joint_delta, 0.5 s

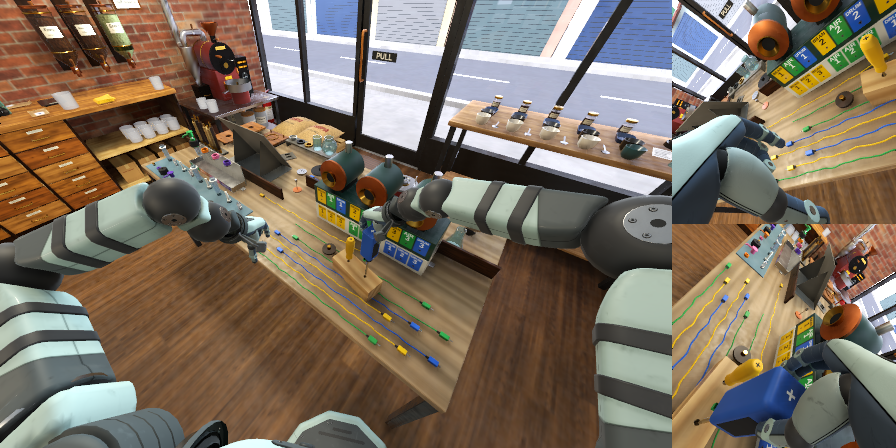R joints 120 15 51 87 28 -10 -49, 579 -5 1084, -1 1 -100, 74 67 0, 36, tips 6 11 103, 19 59 104, 6 60 104, -8 32 49. L joints 105 65 96 125 84 16 -31, 468 270 1111, -1 0 -100, -100 -1 1, 49, tips 13 2 105, 13 -81 106, 5 -37 62, -9 -34 55. Torso joints 828. Base. Head 10 45. Camera 136 16 1564, 69 12 -71, 17 -98 0

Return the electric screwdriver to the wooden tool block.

R484498493501488517497485t506531491i500486496m499485495r500500500 L500500500501500500501501t500500500i500500500m500500499r500500500 B500500500
